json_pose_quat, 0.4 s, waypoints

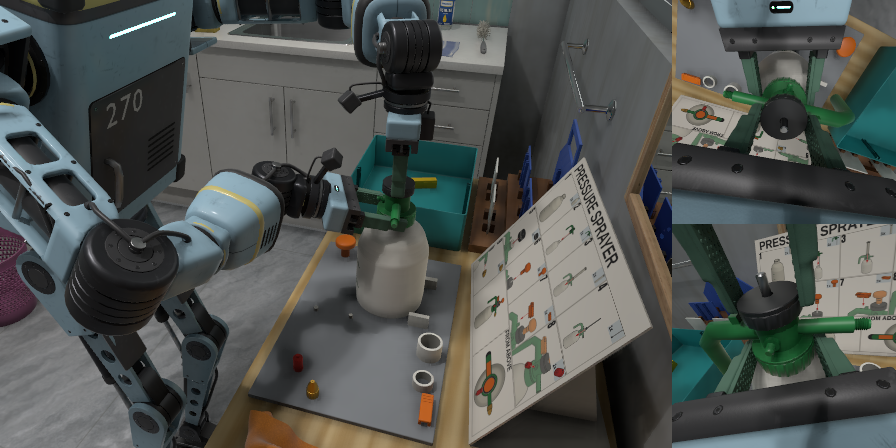R 530 18 197, 89 37 -26, 38 -92 0, 63. L 533 19 258, 0 0 -100, -15 99 0, 51. Base. Camera 640 -708 651, -23 80 -55, 96 29 1
{"right": {"position": [0.530, 0.018, 0.197], "rotation": [0.121, -0.777, -0.154, -0.598], "gripper": 0.063}, "left": {"position": [0.533, 0.019, 0.258], "rotation": [0.001, -0.073, 0.997, -0.001], "gripper": 0.051}, "base": [0.000, 0.000, 0.000]}

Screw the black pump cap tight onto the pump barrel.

{"right": {"rotation": [0.122, -0.778, -0.153, -0.597], "gripper": 0.049}, "left": {"position": [0.533, 0.019, 0.259], "rotation": [0.002, 0.341, 0.940, -0.001], "gripper": 0.038}}
